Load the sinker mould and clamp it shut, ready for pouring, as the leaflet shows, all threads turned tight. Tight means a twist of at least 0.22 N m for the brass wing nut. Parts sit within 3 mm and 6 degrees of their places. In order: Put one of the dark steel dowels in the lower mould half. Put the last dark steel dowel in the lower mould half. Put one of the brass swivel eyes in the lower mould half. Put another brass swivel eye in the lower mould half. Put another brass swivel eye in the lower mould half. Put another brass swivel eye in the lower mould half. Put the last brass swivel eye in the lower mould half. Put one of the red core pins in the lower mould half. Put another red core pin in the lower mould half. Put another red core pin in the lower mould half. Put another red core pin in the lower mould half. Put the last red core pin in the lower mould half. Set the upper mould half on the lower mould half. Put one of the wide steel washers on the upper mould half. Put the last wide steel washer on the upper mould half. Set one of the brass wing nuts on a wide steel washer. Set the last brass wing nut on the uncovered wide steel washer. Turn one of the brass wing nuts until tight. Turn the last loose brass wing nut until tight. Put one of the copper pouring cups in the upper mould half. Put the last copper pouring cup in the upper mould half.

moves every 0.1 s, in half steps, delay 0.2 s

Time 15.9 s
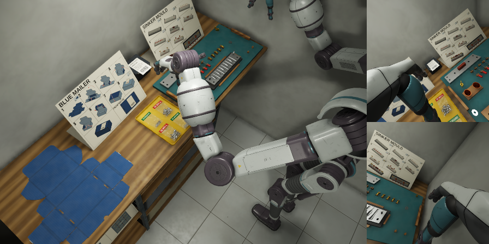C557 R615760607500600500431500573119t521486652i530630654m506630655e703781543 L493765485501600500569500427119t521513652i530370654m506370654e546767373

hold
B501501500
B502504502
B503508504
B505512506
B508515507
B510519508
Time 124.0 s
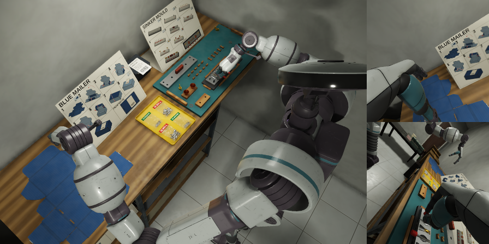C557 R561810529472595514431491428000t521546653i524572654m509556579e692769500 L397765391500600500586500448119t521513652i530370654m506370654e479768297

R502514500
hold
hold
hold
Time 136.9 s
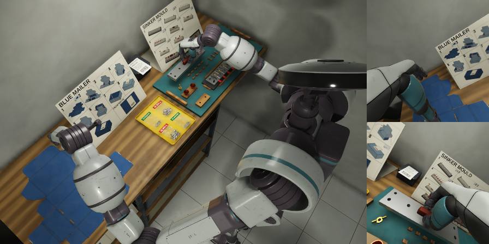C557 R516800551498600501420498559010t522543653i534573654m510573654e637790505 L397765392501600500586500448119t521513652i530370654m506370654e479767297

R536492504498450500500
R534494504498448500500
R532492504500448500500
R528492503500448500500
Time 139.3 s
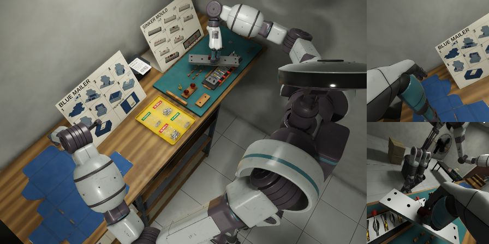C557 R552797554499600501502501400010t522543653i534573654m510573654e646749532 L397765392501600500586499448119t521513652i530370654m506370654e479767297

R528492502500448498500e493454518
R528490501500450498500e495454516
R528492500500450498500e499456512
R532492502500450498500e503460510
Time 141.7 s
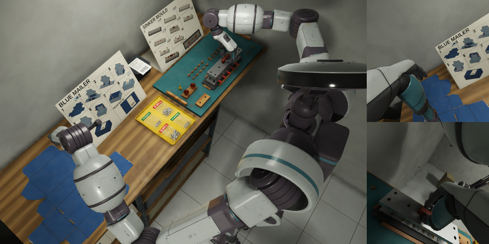C557 R568799555499600500579501439010t522543653i534573654m510573654e648727539 L397765392501600500586499448119t521513652i530370654m506370654e479768297

R500496498
R500498498500500498500
R498500496
R498502496500500498500
R500504498
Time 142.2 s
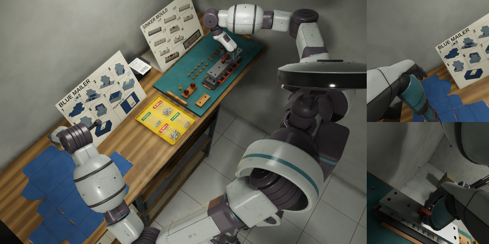C557 R568800555500600500579500439010t522543653i534573654m510573654e648727539 L397765392501600500586499448119t521513652i530370654m506370654e479768297

R502506500
R502506500
R500506498
R500504498
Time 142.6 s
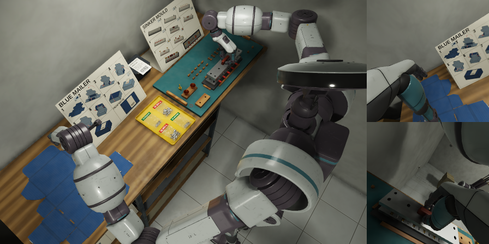C557 R568802554501600500579500439010t522543653i534573654m510573654e647728539 L397765392501600500586499448119t521513652i530370654m506370654e479768297

R500506500
R500506500
R500506498
R500506498
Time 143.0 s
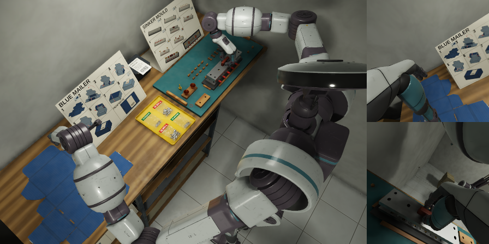C557 R568805554501600500579500439010t522543653i534573654m510573654e647729539 L397765392501600500586499448119t521513652i530370654m506370654e479768297

R500506500
R500506500
R500506498
R500506498
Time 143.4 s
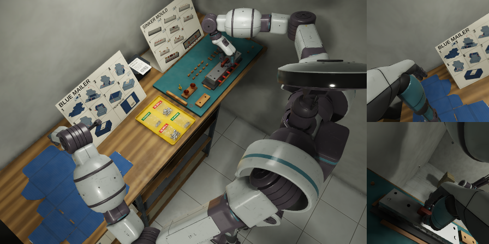C557 R568807554501600500579500439010t522543653i534573654m510573654e646730539 L397765392501600500586499448119t521513652i530370654m506370654e479768297

R500504498
R500502498
R500502500
R500500500
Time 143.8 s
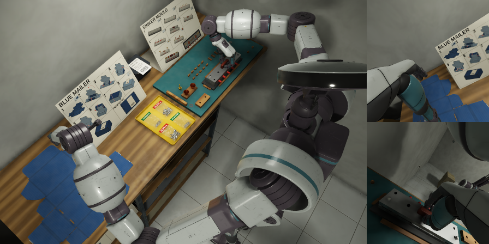C557 R568809554501600500579500439010t522543653i534573654m510573654e646731539 L397765392501600500586499448119t521513652i530370654m506370654e479768297

R500498498
hold
hold
hold
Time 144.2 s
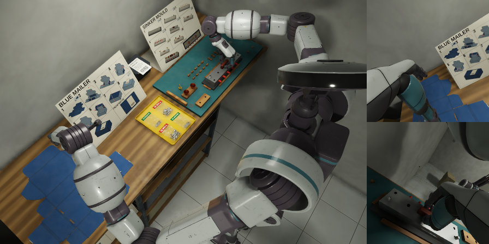C557 R568810554501600500579500439010t522543653i534573654m510573654e646731539 L397765392501600500586499448119t521513652i530370654m506370654e479768297

R500494500
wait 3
R500502498t504525491i498487496m498487494
R500502498500500498500t501509498i499496499m499495498
Rt500499500i500501500m501500500
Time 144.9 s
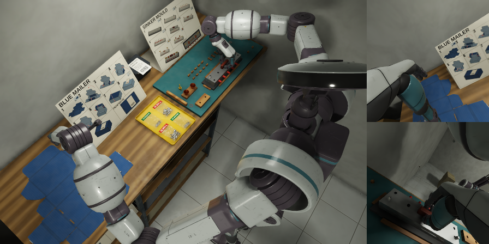C557 R568810554501600500579499439010t522543653i534573654m510573654e646731539 L397765392501600500586499448119t521513652i530370654m506370654e479768297

Rm501501500
Ri500501500m500501500
R500502500t500500499i500501500m500501500
Rt500498500i500503500m500503500
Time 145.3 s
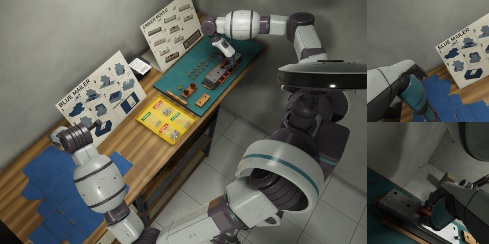C557 R568810554502600500579499439014t522540653i534574655m510574655e645731539 L397765391501600500586499448119t521513652i530370654m506370654e479768297

R500498500t500496500i500505500m500505500
R500490500i500503500m499504500
R500480500500500502500m499501500
R500468500
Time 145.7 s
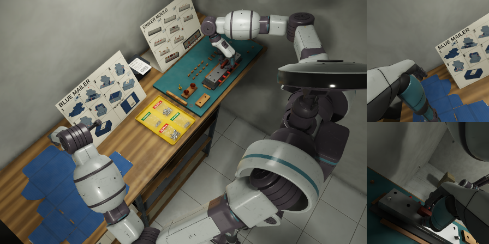C557 R568810554502600500579499439019t522539653i534577655m510578655e645731539 L397765391501600500586499448119t521513652i530370654m506370654e479768297

R500464500t500501500
R500476500
hold
hold
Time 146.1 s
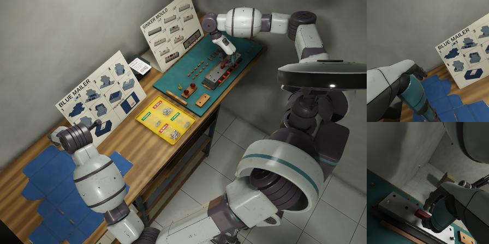C557 R568804554501600500579500439022t522536653i534579655m509579655e647729539 L397765391501600500586500448119t521513652i530370654m506370654e479768297

R500500502
hold
hold
hold
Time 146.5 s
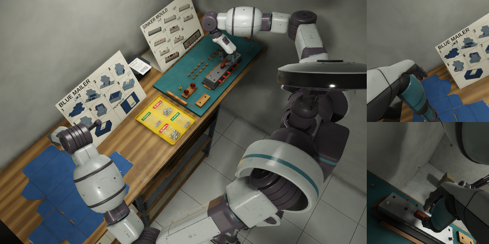C557 R568804554501600500579499439021t522537653i534579655m509579655e647729539 L397765391501600500586499448119t521513652i530370654m506370654e479768297

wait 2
Rt499498501i499503501m500500499
Rt499488502i498515503m499491493
Rt499470503i496532503m498478472
Rt500458499i493539499m499479455
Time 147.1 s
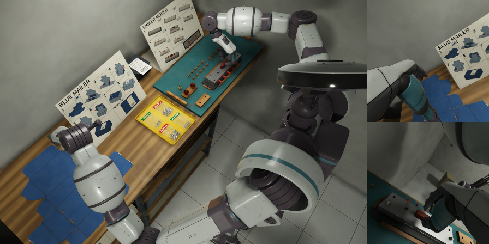C557 R568803554501600500579499439023t521536654i533581656m509578654e647729539 L397765391501600500586500448119t521513652i530370654m506370654e479768297

Rt501464496i494533495m500490454
Rt501478496i493518495m501496473
Ri494507497m501498490
Ri496502499m501500494
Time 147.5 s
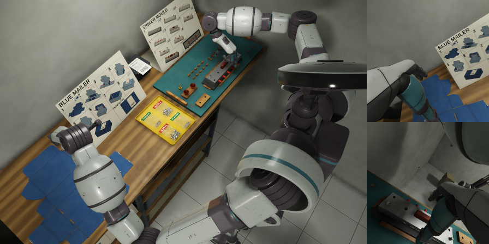C557 R568803554501600500579499439078t521492653i526626655m508555602e647729539 L397765391501600500586500448119t521513652i530370654m506370654e479768297

hold
Rm500501497
R500500502t499507502i500499501
R505502520t500511502i500496502
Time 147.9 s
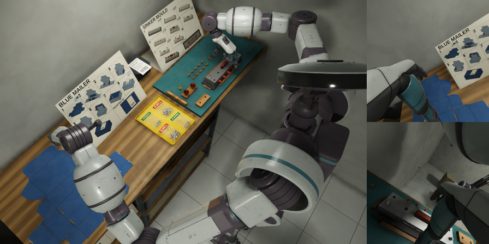C557 R568803554501600500579499439085t522486651i521630653m509555593e647729539 L397765391501600500586500448119t521513652i530370654m506370654e479768297

R512504543500502500500t500513501i500493502
R515504557500518500500t500512500i500491501
R515504559502538500500t500511500i500490501
R515504555502550500500t500510500i500490500
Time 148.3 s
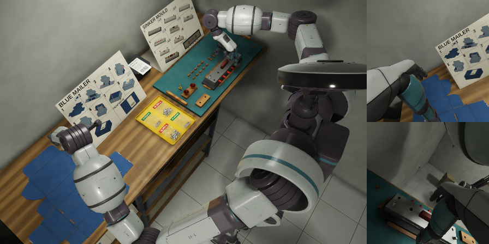C557 R570804560501600500578499437069t522499653i521624654m508555593e646729539 L397765391501600500586500448119t521513652i530370654m506370654e479768297

R513504549500556500500t500509498i500490500
R512502543500558502500t501510491i500490500
R510502541500558502500t502511484i500490495e512492499
R510502539500558500500t502509483i501490489e514490499
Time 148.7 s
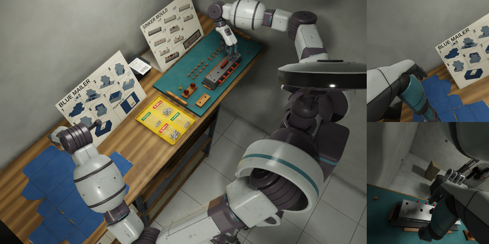C557 R573805571501600499549499413049t522512652i522609655m508555593e647730539 L397765391500600500586500448119t521513652i530370654m506370654e479768297

R510502539500558500500t501507489i502491485
R510504537502558502500t500507495i502492486
R510500535502558502500t500509499i502492492
R510500533500560502500t500510500i502491497
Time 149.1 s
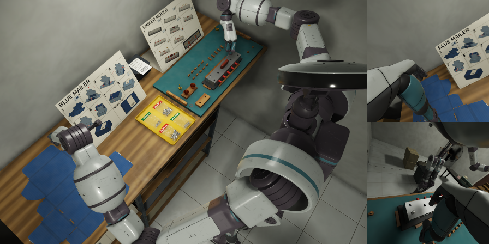C557 R575805580501600499507499400029t524525634i523595641m508555593e649729539 L397765391501600500586499448119t521513652i530370654m506370654e479768297

R510502533500560502500t500505500i501491499
R510504533500558502500
R508502532502558502500t500499500i500495500
R508502532502558504500
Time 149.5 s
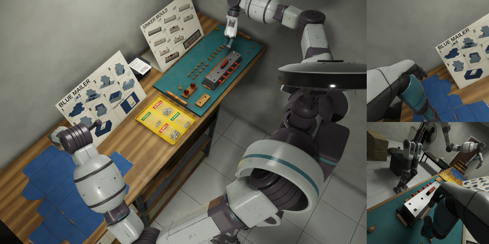C557 R577806587500600498463499407014t524534634i525583635m508555593e655727538 L397765391501600500586500448119t521513652i530370654m506370654e479768297

R510502533500558504500t500502500
R510502533500558502500t500502500
R508502532502560502500t501502499i501496499m500500499
R508502532502560504500t500499500i500499500m501500500
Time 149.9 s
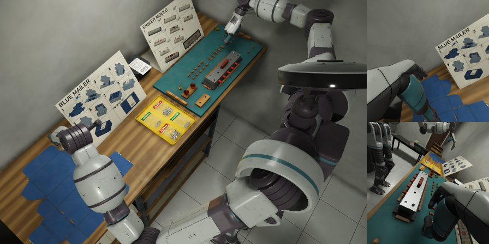C557 R579806594499600498427498431012t524535634i526580636m508555593e663724536 L397765391501600500586500448119t521513652i530370654m506370654e479768297

R510502533502558504500t500500499i500499500m500500501
R510502533502558502500t500502500i500501500m500500501
R510504535502558502500t500502500i500501500
R508504534502558502500
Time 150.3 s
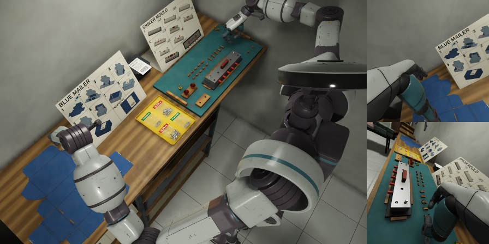C557 R581807602498600499405498469011t524535633i526578635m509554593e672719534 L397765391501600500586500448119t521513652i530370654m506370654e479768297

R508506536502558502500
R510512537502558502500
R510520537502558502500
R508534532504554502500
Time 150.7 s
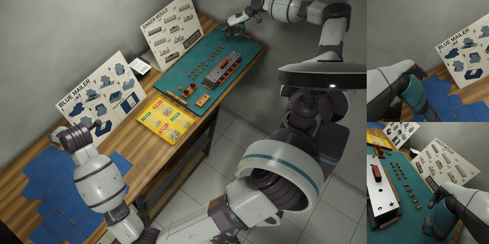C557 R583808610497600500401497513009t524537633i526579635m509555593e678713532 L397765391501600500586500448119t521513652i530370654m506370654e479768297

R507548526504546500500
R503552516502528500500
R500546506502510500500
R500532500
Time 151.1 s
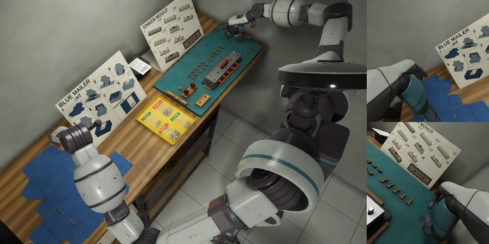C557 R585816617497600501412497548009t524537633i526579635m509555593e679712531 L397765391501600500586500448119t521513652i530370654m506370654e479768297

R500518498
hold
hold
hold
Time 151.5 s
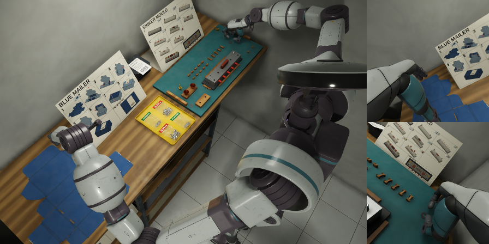C557 R585821618497600502413496549009t524537633i526579635m509555593e677716532 L397765392501600500586500448119t521513652i530370654m506370654e479768297

hold
hold
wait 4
Re504508496
hold
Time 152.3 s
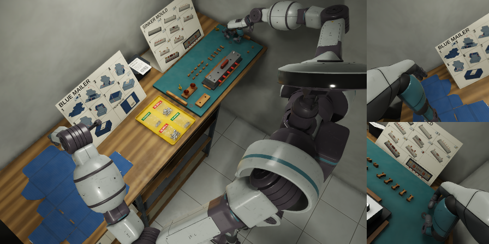C557 R585821617497600502413496549009t524537633i526579635m509555593e677716532 L397765391501600500586500448119t521513652i530370654m506370654e479768297

Re506514494
hold
Re506514494
hold
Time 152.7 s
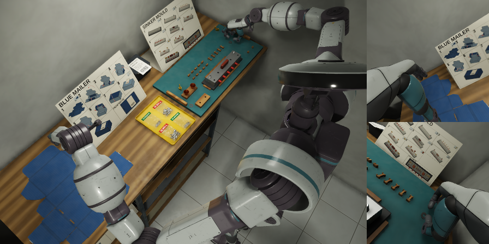C557 R585821617497600502413496549009t524537633i526579635m509555593e678717531 L397765391501600500586500448119t521513652i530370654m506370654e479767297

Re506518494
R498498502e506520494
Re509522490
Re506522492
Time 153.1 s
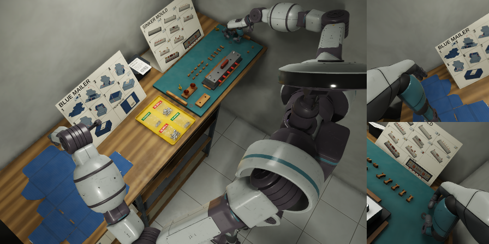C557 R585821618497600502413496549009t524537633i526579635m509555593e679720530 L397765391501600500586500448119t521513652i530370654m506370654e479767297

Re509524490
Re507532490
Re507534488
Re507538486
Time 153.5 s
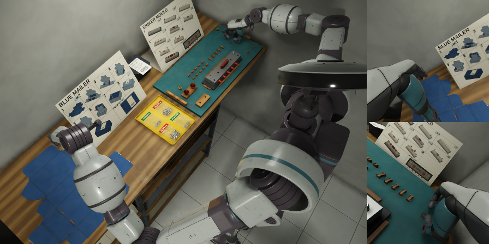C557 R585822617497600502413497549009t524537633i526579635m509555593e681726529 L397766391501600500586499448119t521513652i530370654m506370654e479767297

R500502498e505546484
Re503548484
Re501550482
Re499556480
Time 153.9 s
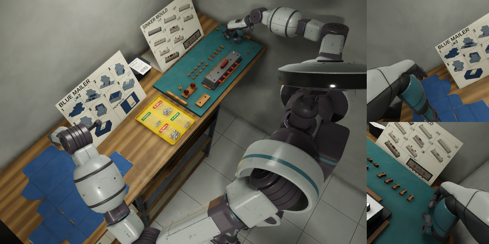C557 R585822617497600502413496549009t524537633i526579635m509555593e682734526 L397765391501600500586499448119t521513652i530370654m506370654e479768297

Re495558480
Re491558479
Re487558479
Re487552481
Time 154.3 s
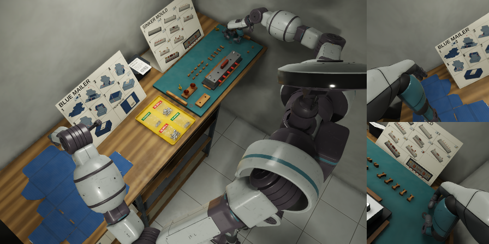C557 R585822617497600502413496549009t524537633i526579635m509555593e682746522 L397765391501600500586499448119t521513652i530370654m506370654e479768297

hold
hold
hold
hold
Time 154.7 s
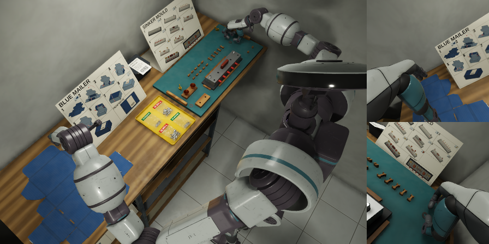C557 R585822617497600502413496549009t524537633i526579635m509555593e680756518 L397765391501600500586499448119t521513652i530370654m506370654e479768297

hold
R498504502
R498510502
R498520502
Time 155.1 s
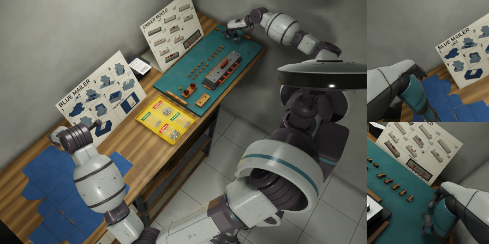C557 R585821617497600502413496549009t524537633i526579635m509555593e680755518 L397765391501600500586500448119t521513652i530370654m506370654e479768297

R500528500
R500528500
R500520500
R498510500
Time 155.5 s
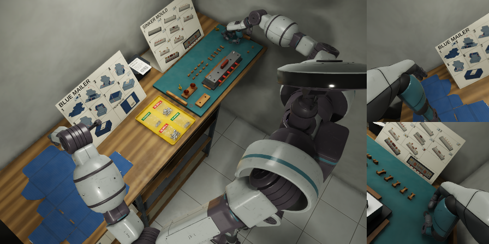C557 R584826618497600502413497549009t524537633i526579635m509555593e678757518 L397765391501600500586499448119t521513652i530370654m506370654e479768297

hold
hold
hold
Rt500501500i500498500
Rt500504500i500495500
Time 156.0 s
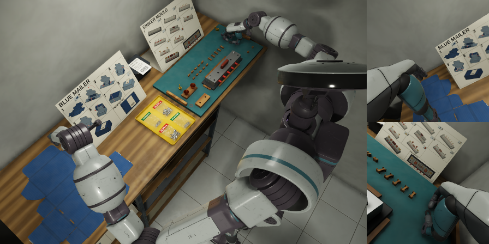C557 R584828618497600502413496549009t524537633i526579635m509555593e677759517 L397765391501600500586500448119t521513652i530370654m506370654e479768297

hold
Rt500504500i500495500
Rt500499500i500498500
R502504500t500501499i500498499m500500499
Rt501504497i501495497m500499496
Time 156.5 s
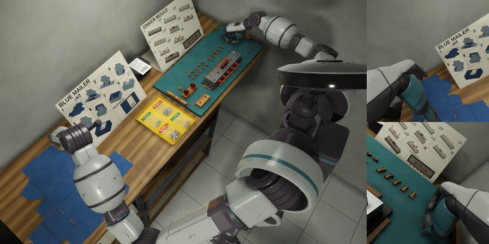C557 R584828618497600502413496549004t524540633i527575635m509555593e677759517 L397765391501600500586500448119t521513652i530370654m506370654e479768297

Rt501507497i501493497
Rm500500496
Rt501508497i502492497m500500496
Rm500500496
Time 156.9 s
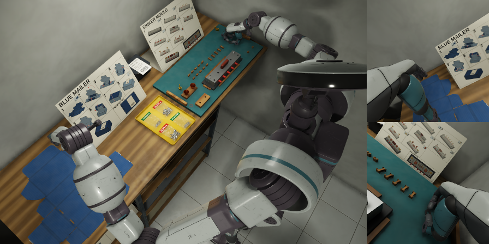C557 R584828618497600502413496549004t524539633i527574635m509554590e677759517 L397765391501600500586499448119t521513652i530370654m506370654e479768297

Rt501509497i501492497m500500496
hold
R500502500m500500496
R500496500
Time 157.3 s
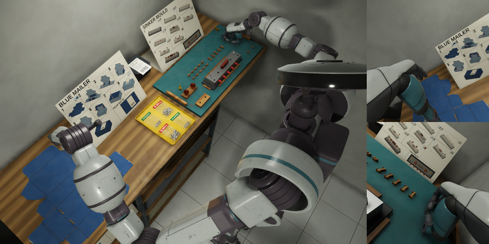C557 R584828618497600502413496549004t524539633i527574635m509554585e677759517 L397765391501600500586500448119t521513652i530370654m506370654e479768297

R500486500m500500496
R500468498t501507497i501493497m500501497
R500454492t501504498i501495497
R501444476i501496498m500501499
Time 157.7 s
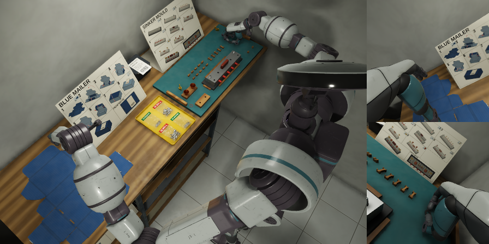C557 R584827618497600502413497549004t524540633i527574636m509554581e678758518 L397765392501600500586499448119t521513652i530370654m506370654e479768297

R500444458500498500500m500501500
R501452436t500504498
R502470418498496502500t501505498i501495498
R503480410t501506498i501494497
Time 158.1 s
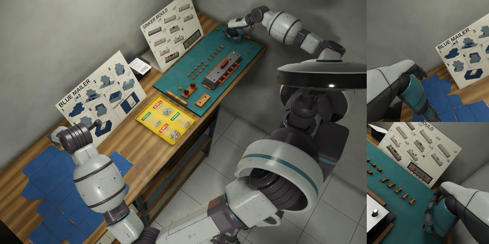C557 R584815613497600503413496549005t524540633i527574636m509555579e685752517 L397765392501600500586500448119t521513652i530370654m506370654e479768297

R501482408498496500500t501507497
R501488416i501492496
R500494428t501508497
R501504452
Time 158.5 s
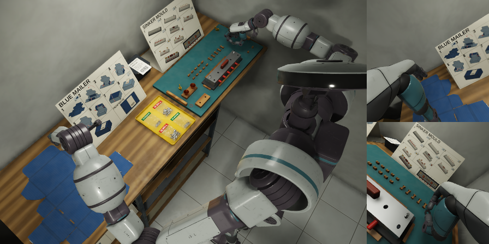C557 R585810594496600503412495547005t524540633i527574636m509556579e696752509 L397765391501600500586500448119t521513652i530370654m506370654e479768297

R499510474
R499512488i501493497
Rt500505498i501496498
Rt500504498
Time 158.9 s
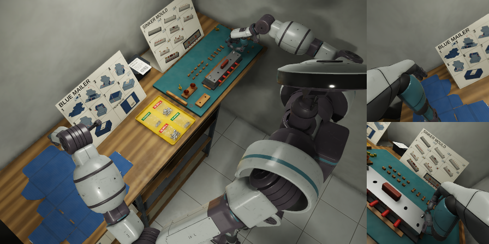C557 R585810583497600503412496547005t524539634i527574635m509556579e701755503 L397765391501600500586500448119t521513652i530370654m506370654e479768297

hold
hold
Rm500500501
hold
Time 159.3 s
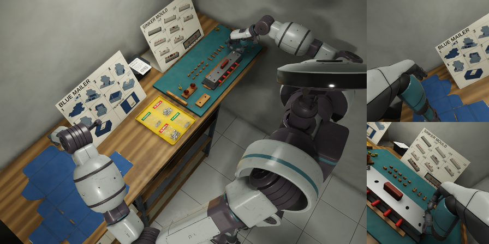C557 R585810583497600502412496547005t524539633i527574636m509556579e701755503 L397765391501600500586500448119t521513652i530370654m506370654e479768297

hold
R500502498
R502504498
R502506498498500500500
R500508500
R500510500
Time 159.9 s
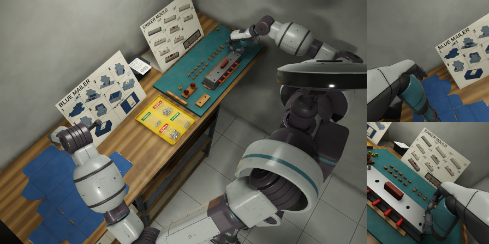C557 R585811582497600502412496546005t524539633i527574636m509556580e701755503 L397765391501600500586500448119t521513652i530370654m506370654e479768297

R500512500
R500512500
R500510500
R500510498
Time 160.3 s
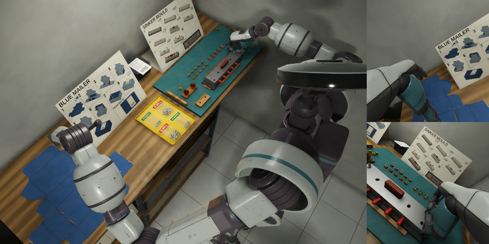C557 R585813582497600501412497547005t524539633i527574636m509556580e700756503 L397765391501600500586500448119t521513652i530370654m506370654e479768297

R500510498
R500508500
hold
hold
